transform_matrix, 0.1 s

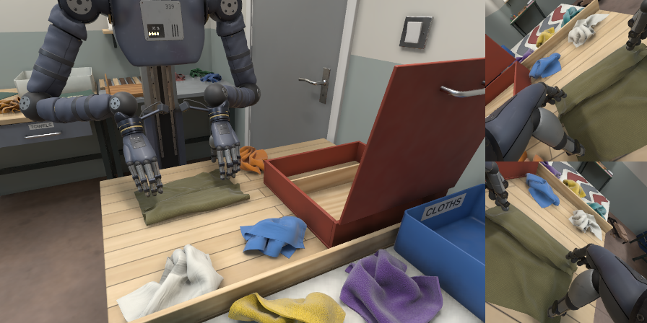R 405 -128 867, -2 6 -100, 100 10 -2, 95, tips 15 -8 124, 21 102 125, 4 102 125, -13 102 122, -27 98 106. L 404 71 867, -3 -6 -100, -100 4 2, 95, tips 15 8 124, 21 -102 125, 4 -102 125, -13 -102 122, -28 -99 105. Base. Camera 1165 -195 1304, -81 37 -46, 41 91 1
right matrix: -0.095 0.995 -0.024 0.405 0.994 0.096 0.060 -0.128 0.062 -0.018 -0.998 0.867; gripper: 0.095; thumb: 0.015 -0.008 0.124; index: 0.021 0.102 0.125; middle: 0.004 0.102 0.125; ring: -0.013 0.102 0.122; little: -0.027 0.098 0.106
left matrix: -0.042 -0.999 -0.027 0.404 -0.997 0.043 -0.061 0.071 0.062 0.025 -0.998 0.867; gripper: 0.095; thumb: 0.015 0.008 0.124; index: 0.021 -0.102 0.125; middle: 0.004 -0.102 0.125; ring: -0.013 -0.102 0.122; little: -0.028 -0.099 0.105
base: 0.000 0.000 0.000

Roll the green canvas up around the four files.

right matrix: -0.094 0.995 -0.025 0.416 0.992 0.096 0.077 -0.124 0.079 -0.018 -0.997 0.866; thumb: 0.015 -0.008 0.125; little: -0.028 0.101 0.104
left matrix: -0.050 -0.999 -0.018 0.417 -0.996 0.051 -0.078 0.070 0.079 0.014 -0.997 0.866; index: 0.021 -0.101 0.125; little: -0.028 -0.100 0.104
